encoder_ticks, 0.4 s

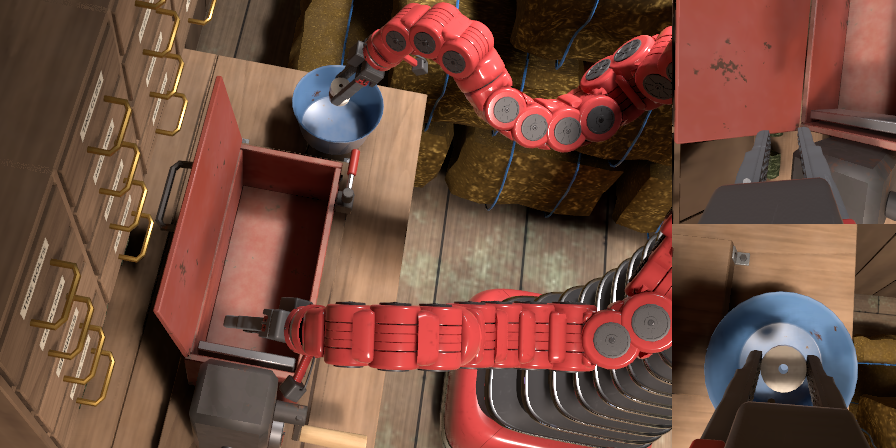R joints 24 10 -29 25 -49 -35 -28, 667 -204 134, 42 0 -91, 1 -100 0, 40. L joints 61 21 -28 18 0 -36 -101, 736 358 329, 64 -20 -74, -77 -17 -62, 25. Torso joints 790. Camera 634 821 1666, 0 -44 -90, -98 -17 9
2321,2164,1717,2331,1485,1653,1724,40,2744,2286,1734,2252,2046,1639,898,25,790

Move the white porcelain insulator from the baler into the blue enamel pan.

2340,2153,1719,2322,1506,1672,1732,30,2744,2286,1734,2252,2046,1639,898,25,790
